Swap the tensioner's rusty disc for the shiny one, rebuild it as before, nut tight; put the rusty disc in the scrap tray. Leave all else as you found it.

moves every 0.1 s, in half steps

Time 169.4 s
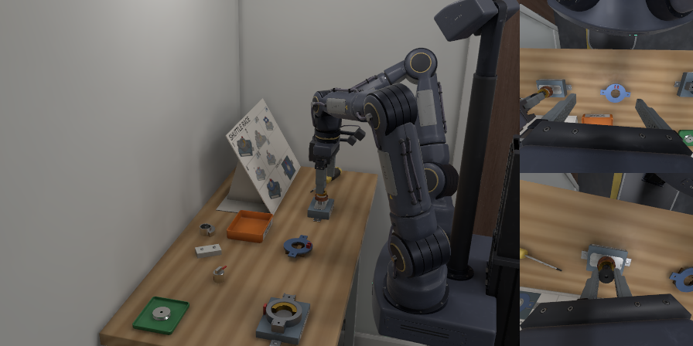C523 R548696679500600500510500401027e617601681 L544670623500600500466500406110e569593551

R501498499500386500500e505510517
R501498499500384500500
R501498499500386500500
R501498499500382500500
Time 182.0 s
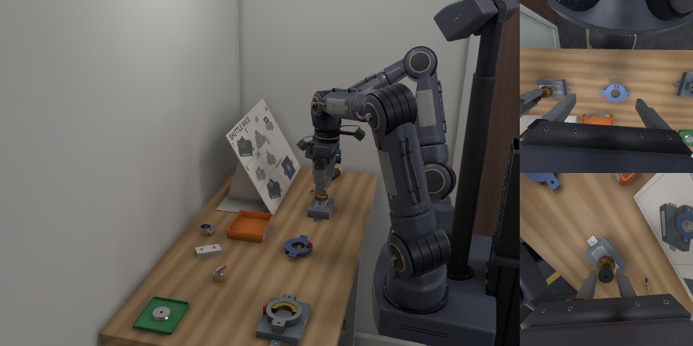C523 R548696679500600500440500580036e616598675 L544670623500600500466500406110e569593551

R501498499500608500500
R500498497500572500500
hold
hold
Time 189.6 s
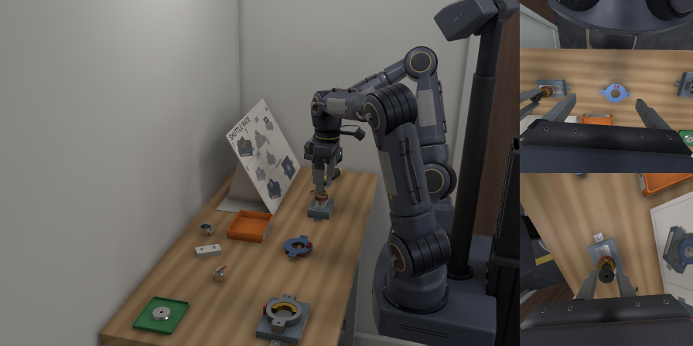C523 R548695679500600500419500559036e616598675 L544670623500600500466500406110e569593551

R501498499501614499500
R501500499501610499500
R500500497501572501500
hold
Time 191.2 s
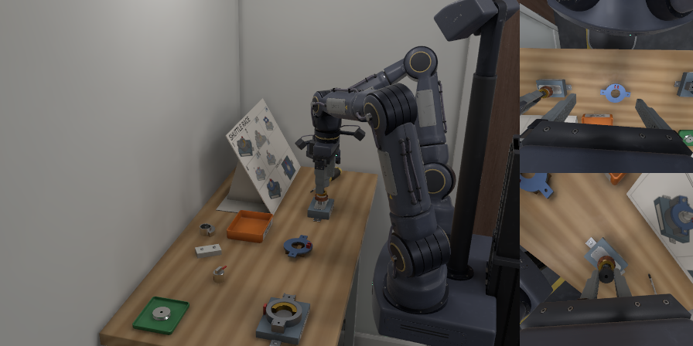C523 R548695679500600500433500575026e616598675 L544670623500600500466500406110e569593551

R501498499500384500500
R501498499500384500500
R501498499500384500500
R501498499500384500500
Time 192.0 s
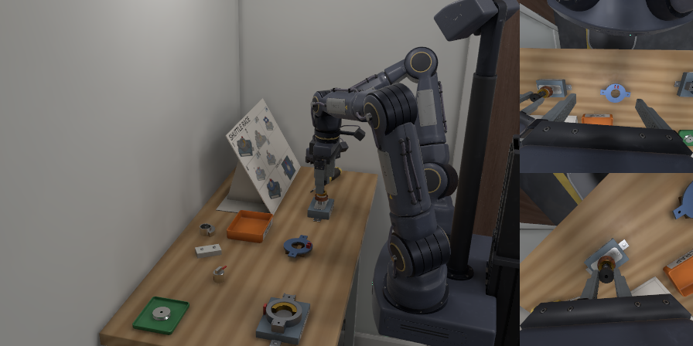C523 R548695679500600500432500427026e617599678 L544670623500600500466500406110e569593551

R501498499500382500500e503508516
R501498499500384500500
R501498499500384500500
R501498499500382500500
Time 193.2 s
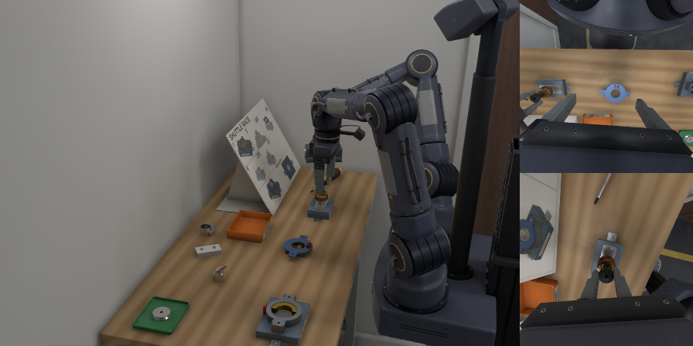C523 R548695679500600500599500516026e619603686 L544670623500600500466500406110e569592551

R501498499500382500500
R501498499500386500500
R501498499500384500500
R501498499500392500500
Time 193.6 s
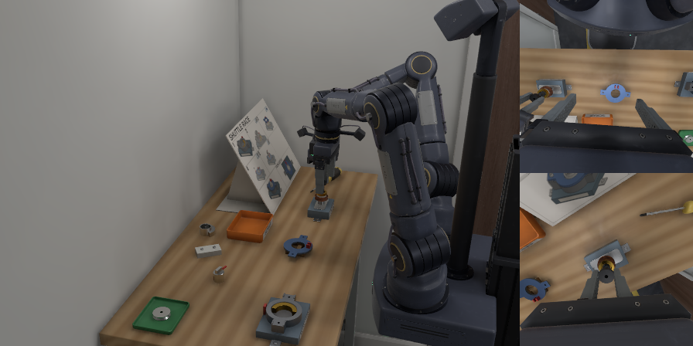C523 R548695679500600500553500585026e619606689 L544670623500600500466500406110e569592551

R501498499500430500500
hold
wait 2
R501498499500500500510
hold
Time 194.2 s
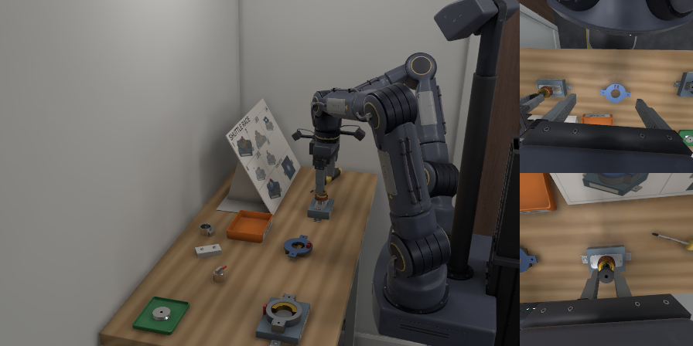C523 R548695679500600500525500597026e619607691 L544670623500600500466500406110e569592551

hold
hold
hold
hold
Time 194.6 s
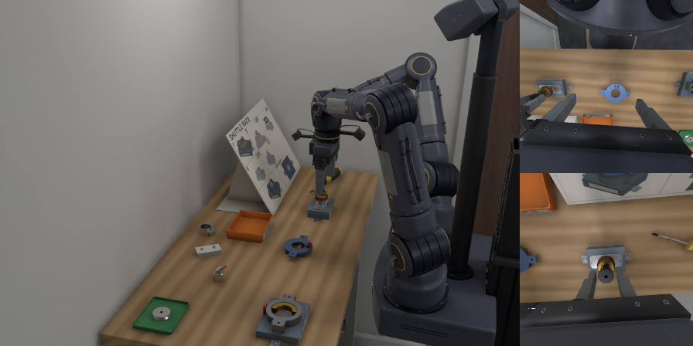C523 R548695679500600500525500597036e619607691 L544670624500600500466500406110e569592551

R501498499500524500500e499502501
R501498499500568500500
R500500497500604500500
R500498497503616500500
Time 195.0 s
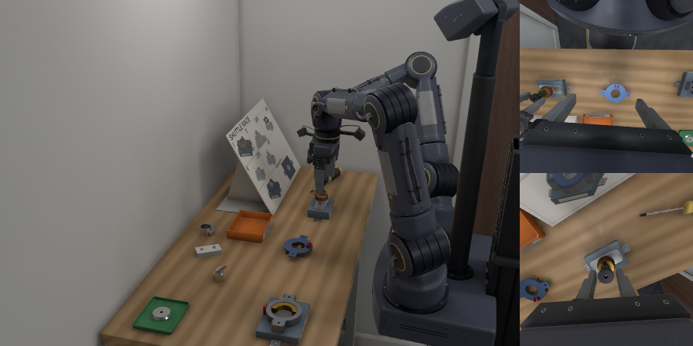C523 R548695679500600499570500572036e619606689 L544670624500600500466500406110e569593551

R500498497501616499500
R503498497500616500500
R501498499500616500500
R501498499501616501500
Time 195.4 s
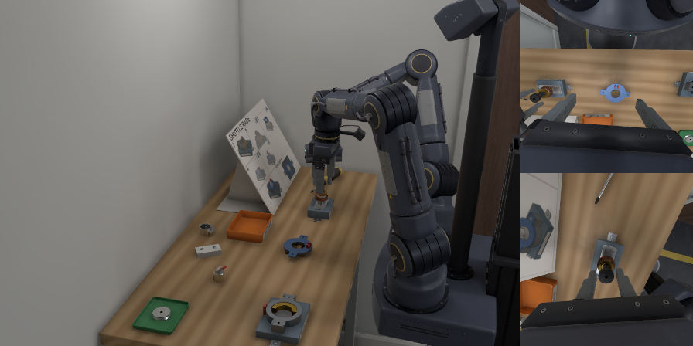C523 R548695679500600500600500497036e619603685 L544670623500600500466500406110e569593551

R501498499501618501500
R503500497500618500500e498496491
R500498497500616500500
R500498497500618500500
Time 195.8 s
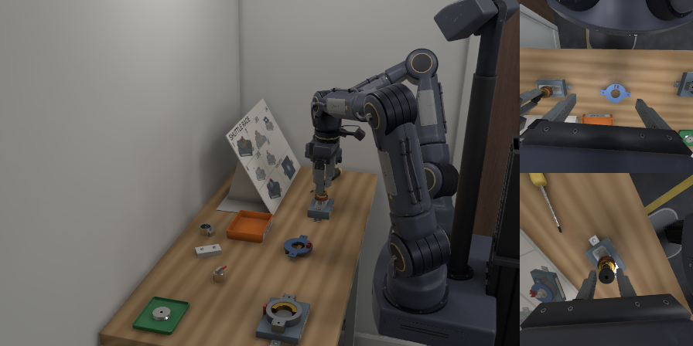C523 R548695679500600500565500424036e618602682 L544670624500600500466500406110e569593551

R500498497500616500500
R501498499500618500500
R501498499500614500500
R501498499500614500500
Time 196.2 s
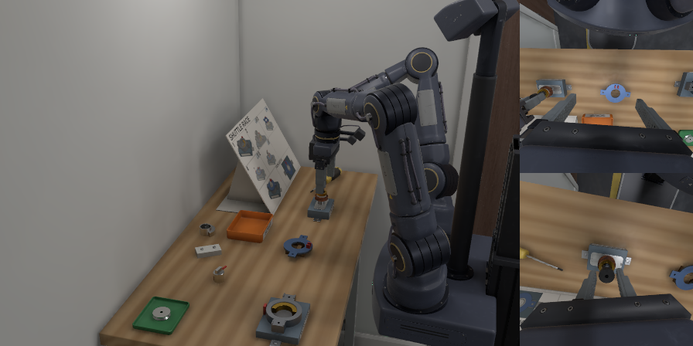C523 R548695679500600500489500401036e618600680 L544670623500600500466500406110e569593551

R501500499500616500500
R501498499500618500500
R501498499500614500500
R501498499500618500500
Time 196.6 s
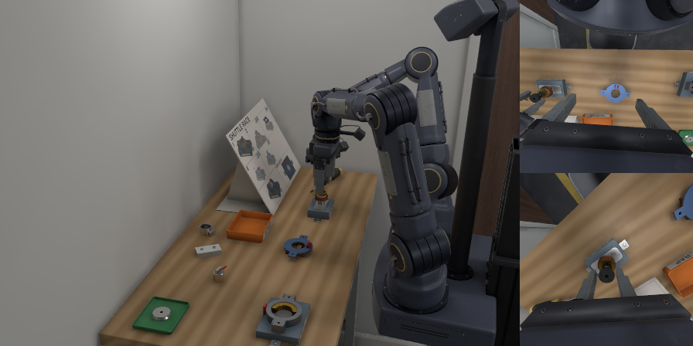C523 R548695679500600500419500441036e617599678 L544670623500600500466500406110e569593551

R501498499500618500500e497500497
R502498496500618500500
R501498499500618500500
R501498499500616500500
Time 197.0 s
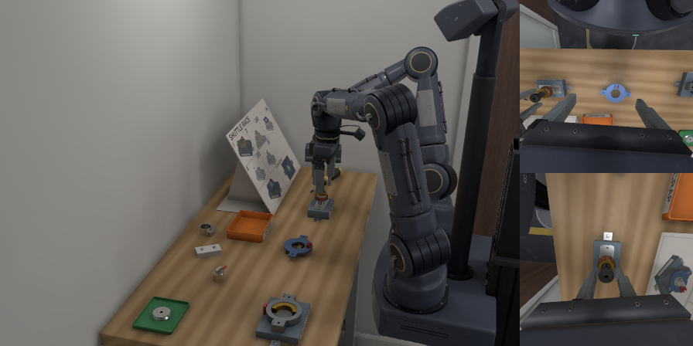C523 R548695679500600500402500521036e616598676 L544670623500600500466500406110e569593551

R501498499500616500500
R502498496500616500500
R500498497500592500500
R501500499500546500500
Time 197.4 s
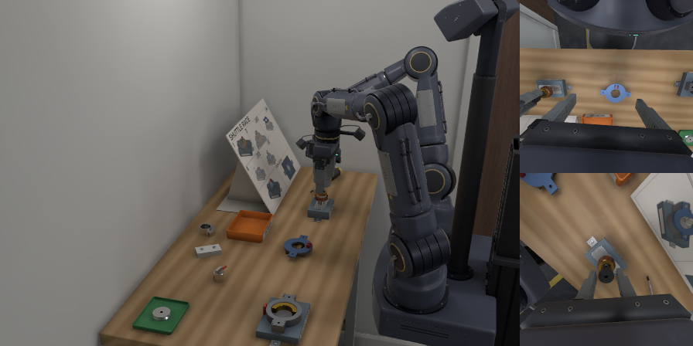C523 R548695679500600499440501580036e616598674 L544670623500600500466500406110e569593551

hold
hold
R501498499503500500481
hold
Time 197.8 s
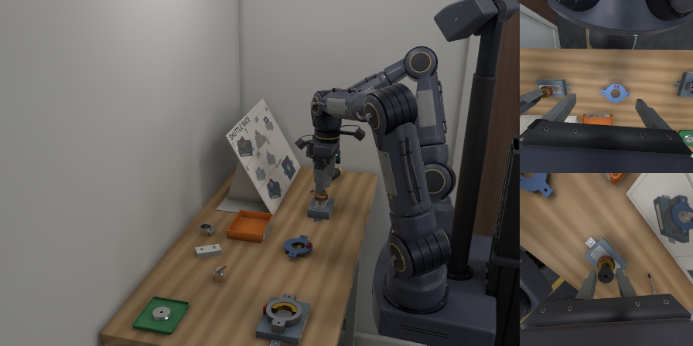C523 R548695679500600500441500581036e616598674 L544670623500600500466500406110e569593551

R500498497500500500500
hold
hold
R501498499
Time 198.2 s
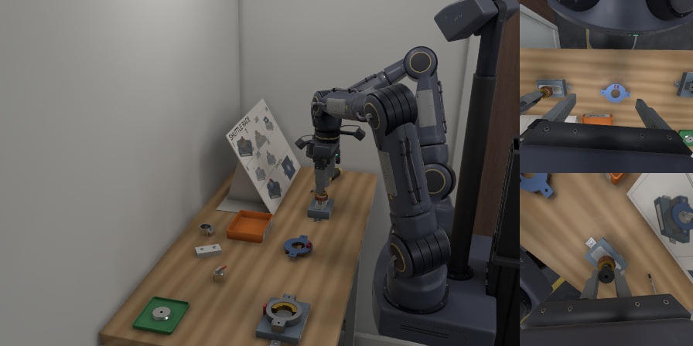C523 R548695679500600500441500581027e616598674 L544670623500600500466500406110e569593551

hold
hold
R501498499500474500500
R501498499500430500500
R501498499501398501500
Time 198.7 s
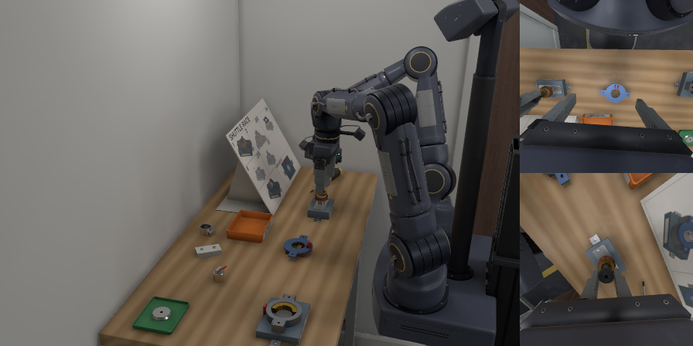C523 R548695679500600500419500559027e616598675 L544670623500600500466500406110e569593551

R501498499500386500500
R501498499500382500500
R501498499500384500500e505506514
R501498499500384500500
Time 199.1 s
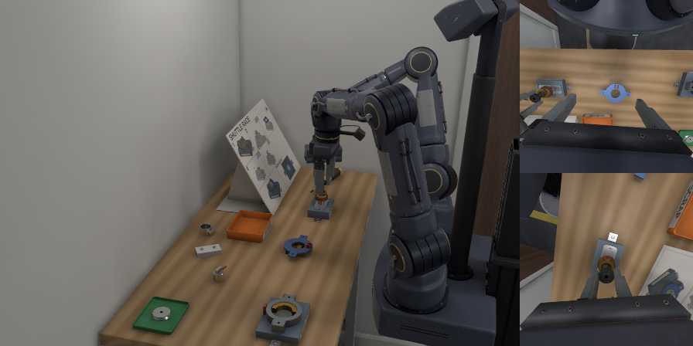C523 R548695679500600500402500481027e616599677 L544670623500600500466500406110e569593551

R501498499499384501500
R501498499500382500500
R501498499500386500500
R501498499500384500500
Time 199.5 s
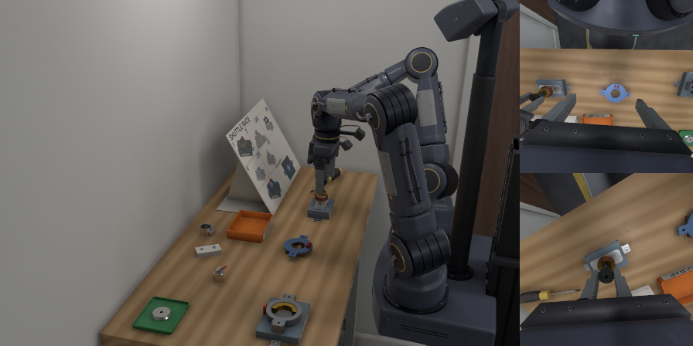C523 R548695679500600500448500415027e617599678 L544670623500600500466500406110e569593551

R501498499500384500500
R501498499500382500500
R501498499500384500500
R501498499500384500500e502508517
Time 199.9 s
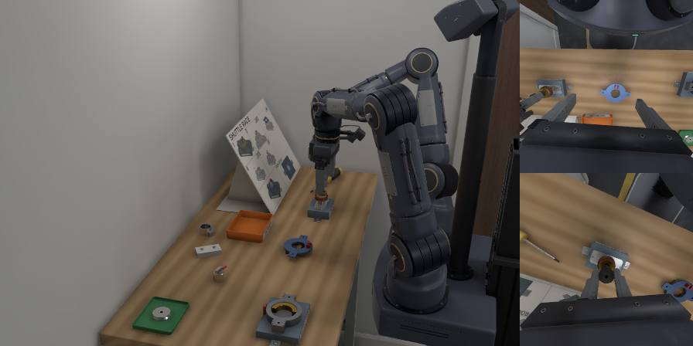C523 R548695679500600500529500404027e618600680 L544670623500600500466500406110e569593551

R501498499500384500500
R501498499500386500500
R501498499500382500500
R501498499500382500500
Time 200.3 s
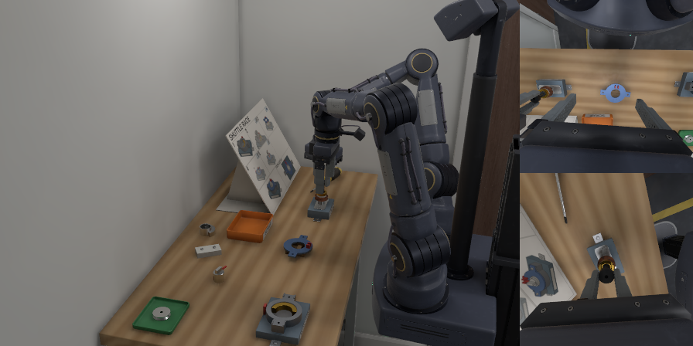C523 R548695679500600500590500456027e618602683 L544670623500600500466500406110e569593551

R501496499500382500500
R501496499500384500500
R501494499500384500500
R501494499500382500500e503514521
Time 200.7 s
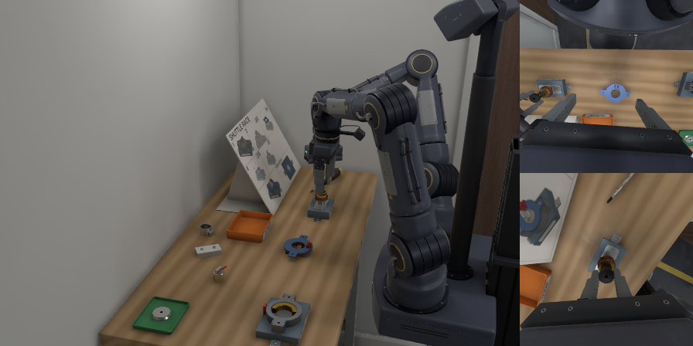C523 R548695679500600500593500537027e619603685 L544670623500600500466500406110e569593551

R501492499500384500500
R501494499500384500500
R501496499500382500500
R501498499500408500500
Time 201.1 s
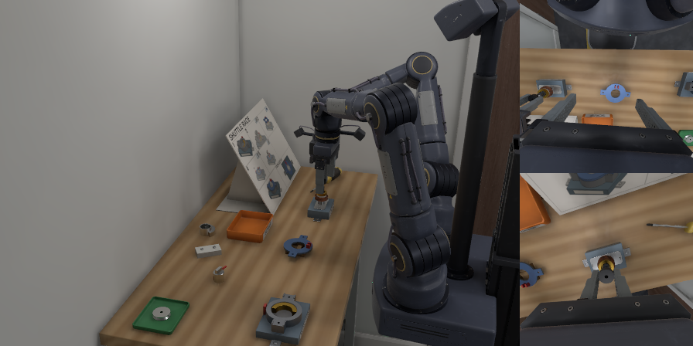C523 R548694679500600500536500593027e620606689 L544670623500600500466500406110e569592551

R501498499500454500500
hold
hold
hold
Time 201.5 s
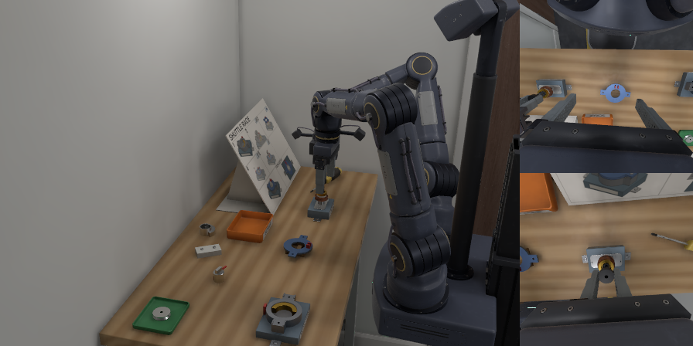C523 R548694679500600499525501597027e620606690 L544670623500600500466500406110e569593551

R501482499 L501498499500500500460
R504468502 L501500501500500500460
R517460519500510500500 L502504514500500500460
R532464538500520500500 L504508534500498500500
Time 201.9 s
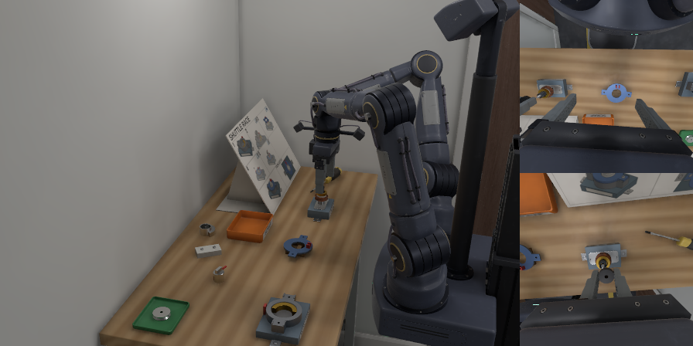C523 R550688682500600500529500596027e623604688 L544670626500600500466500406102e569593553

R544476557500530500500 L507516561
R549490566501534499500 L509522584500496500460
R555496572501536499500 L508526598501496501472
R556498574500534500500 L509528605501496501500
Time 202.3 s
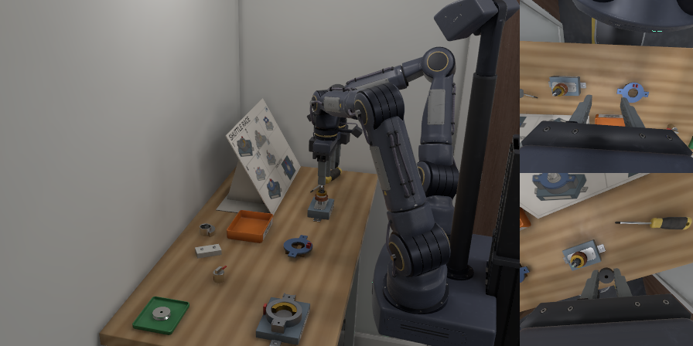C523 R560686696500600500551500586027e630600680 L546675644500600500469500405052e567596568

R553496571500534500500 L509528605501496501500
R552496569501534499500 L508528604500496500500
R552496569501536499500 L508528604501496501500
R555496569501536499500 L509530605503496500500
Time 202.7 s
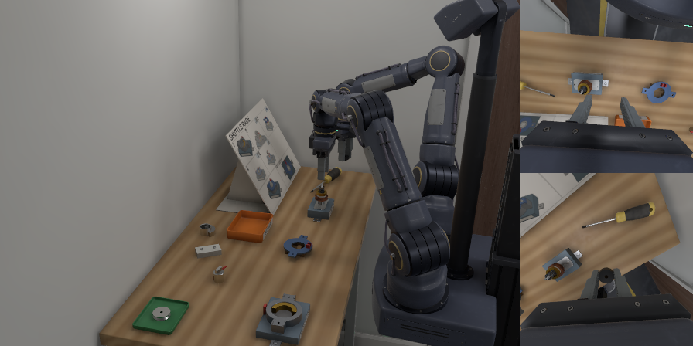C523 R571686711500600500571500570027e634598675 L547681666500600499471499404052e566606589

R551496565500532500500 L508538590503496500500
R545498559500528500500 L505548574
R535498544503522500500 L504546543501498501500
R524498527503516500500 L502538517
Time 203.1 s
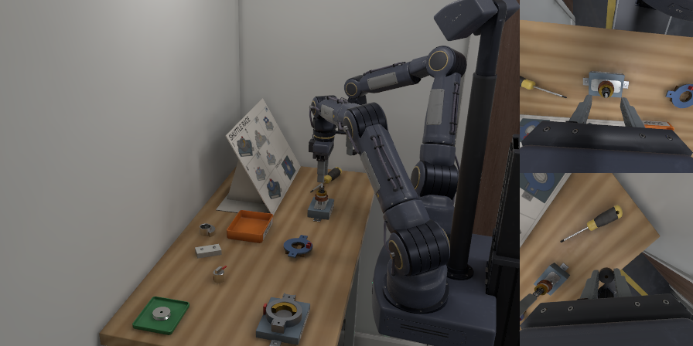C523 R579686723500600500583500556027e634598675 L548691679500600499473499404052e566619603

R512496511 L501520501
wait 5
R500498497
hold
hold
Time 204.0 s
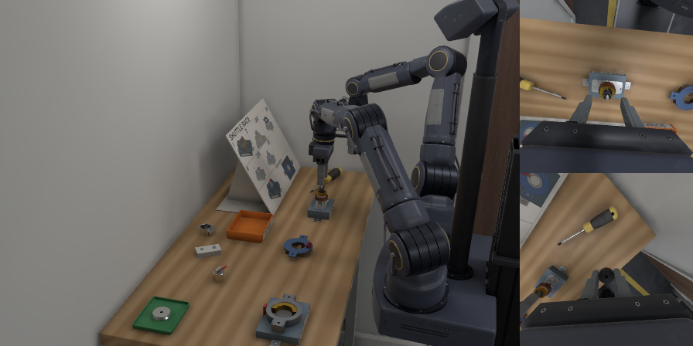C523 R580686724500600500584500554027e634598675 L548692679500600500473500404052e566619604

R500496497 L500512497500500500496
L500528497
R500498497 L500542497
L502544496
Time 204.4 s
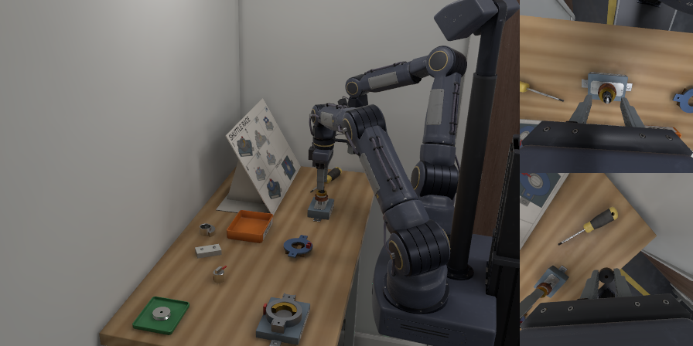C523 R580685724500600500584500554027e634598675 L548698679500600500473500404052e565621605

L502536496
L500522497
L500510497
hold
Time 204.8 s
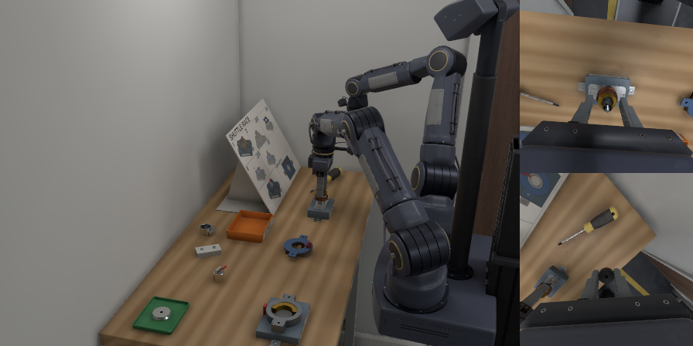C523 R580686724500600500584500554027e634598675 L548703679500600500473500404048e565622606

hold
L501498499500500500476
hold
hold
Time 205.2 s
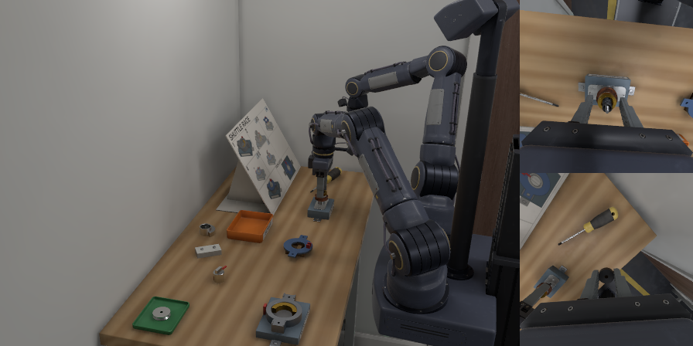C523 R580686724500600500584500554027e634598675 L548703679500600500473499404048e565622606

hold
hold
hold
hold
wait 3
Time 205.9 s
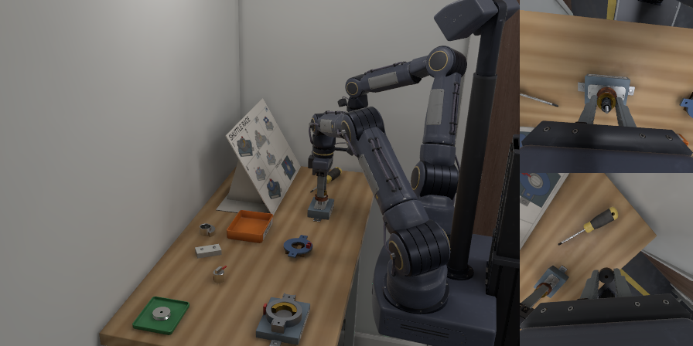C523 R580686724500600500584500554027e634598675 L548703679500600499473499404033e565622606

L501480499
L501460499
L501436499
L498428491
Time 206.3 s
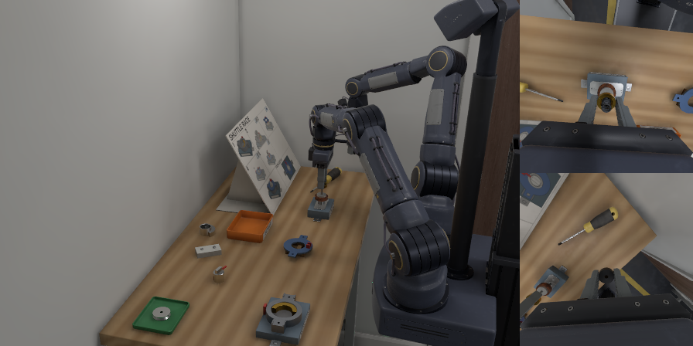C523 R580686724500600500584500554027e634598675 L548695679500600500473499404033e566620605

L480448469
L459478443
L443508422
L438526416
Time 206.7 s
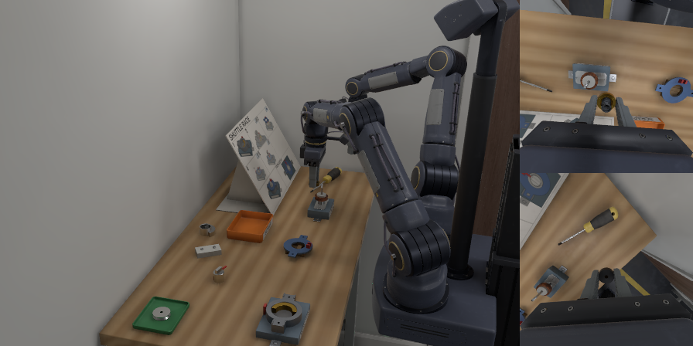C523 R579686723500600500584500554027e634598675 L539692668500600500473500404033e562614596

L446552422
L456572437
L474588459500500500500
L487592480
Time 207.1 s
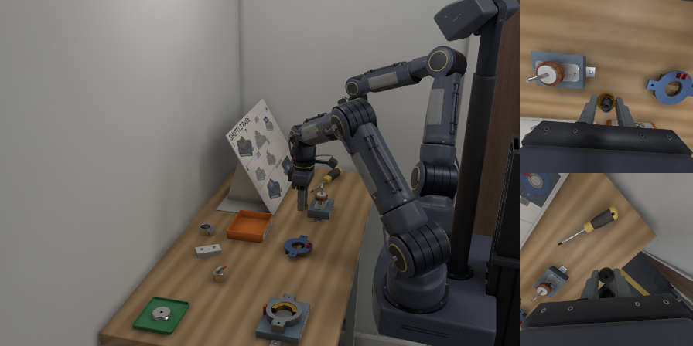C523 R580685724500600500584500554027e634598675 L531707657500600500473500404033e556612591

L496580493
L500560497
L503536497
L503520497500500500515
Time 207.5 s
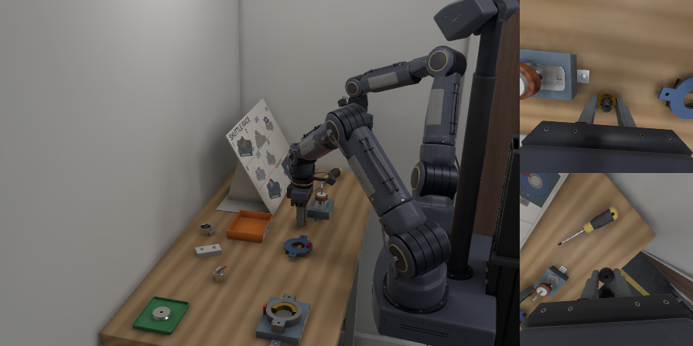C523 R580686724500600500584500554027e634598675 L531719656500600500473500404033e554617595

L501508499
hold
hold
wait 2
L500482497
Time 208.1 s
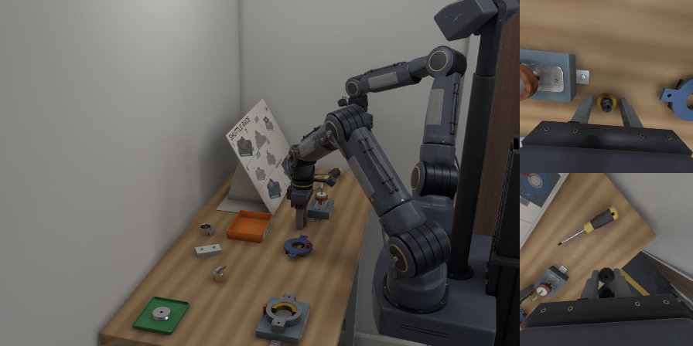C523 R580686724500600500584500554027e634598675 L531720657500600499473499404048e554618595

L500462497
L503436500
L506418503500500500496
L516410515
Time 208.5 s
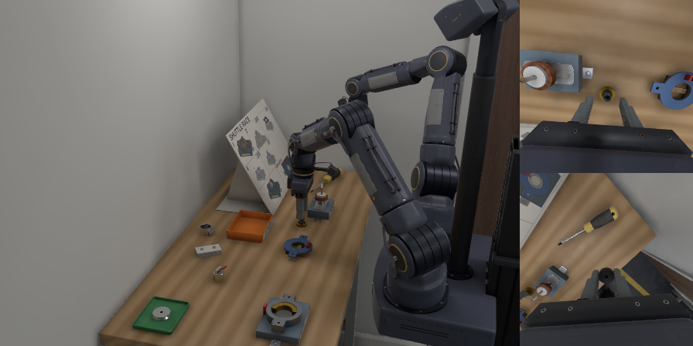C523 R580686724500600500584500554027e634598675 L531708657500600500473500404048e556613592

L525410531
L543424550
L552442563
L560458575
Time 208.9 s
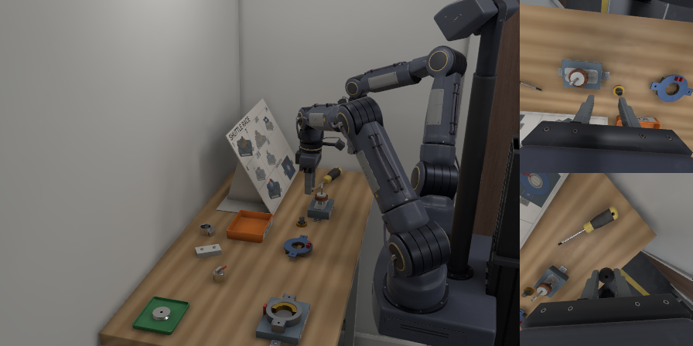C523 R580686724500600500584500554027e634598675 L539692667500600499473500404044e561613595

L557474572
L544510555
L527548530
L509566510
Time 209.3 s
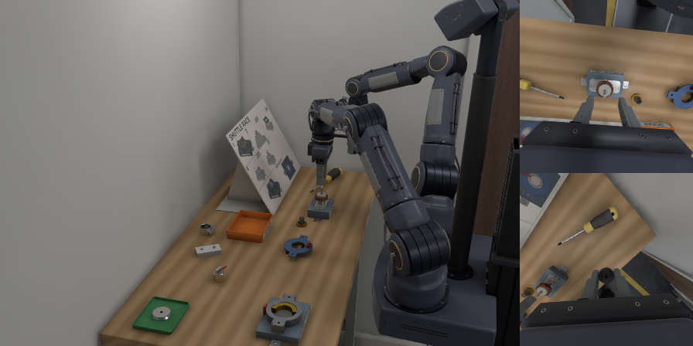C523 R580686724500600500584500554027e634598675 L548694679500600499473499404044e566620604

L504560502
L500546497
L500528497
L500512497
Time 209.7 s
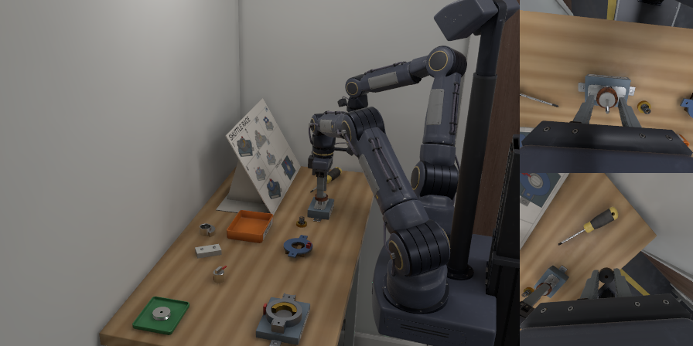C523 R580686724500600500584500554027e634598675 L548704679500600499473499404044e565622606

hold
hold
L500498497501500501475
hold
hold
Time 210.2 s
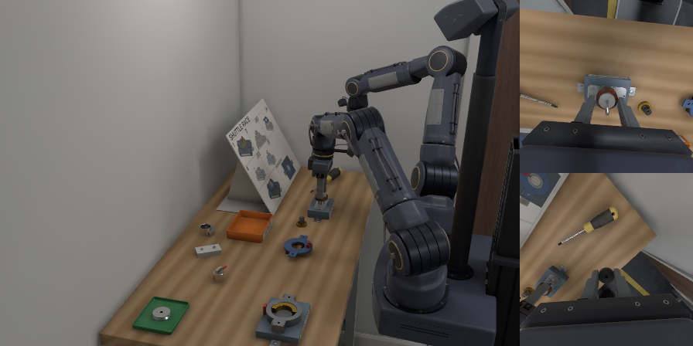C523 R580686724500600500584500554027e634598675 L548705679500600500473500404034e565622606

L503498497
hold
hold
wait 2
L501480499
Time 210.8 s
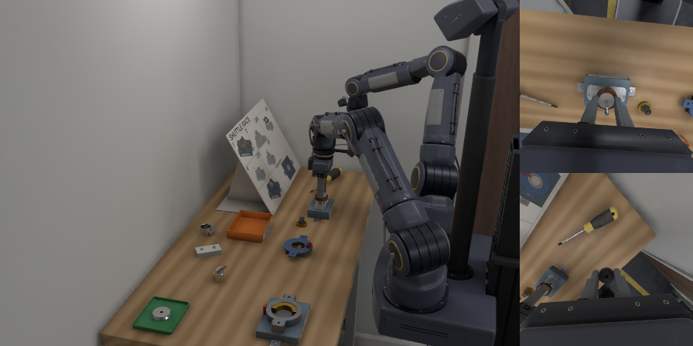C523 R579686724500600500584500554027e634598675 L548705679499600500473499404029e565622606

L501458499
L501436499501500499500
L503424492
L505442463
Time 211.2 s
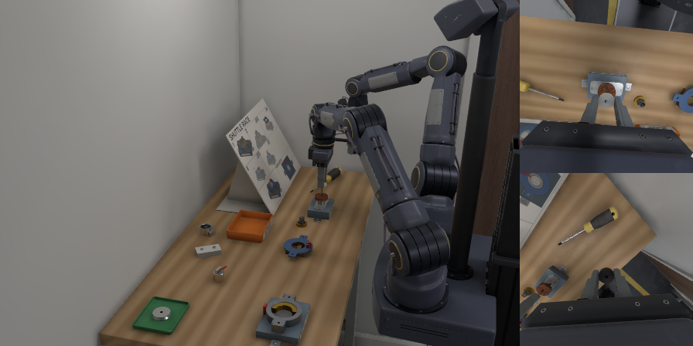C523 R580686724500600500584500554027e634598675 L548694679500600500473500404029e566619604

L506474432
L506504405
R502498496500500500500 L508524396
L508548398
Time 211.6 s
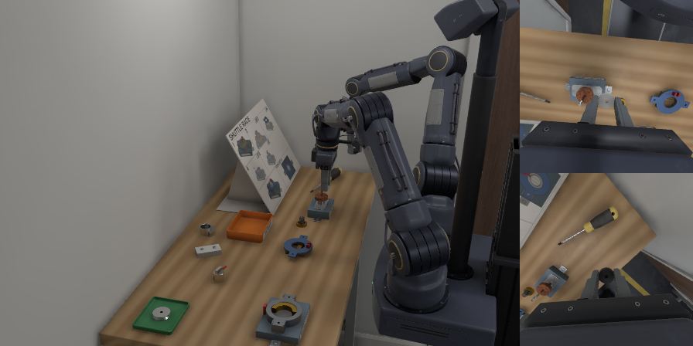C523 R580685723500600500584500554027e634598675 L549693662500600500473500404029e566607590

R501498499 L507566413
L506588438
L504594469
L502584487
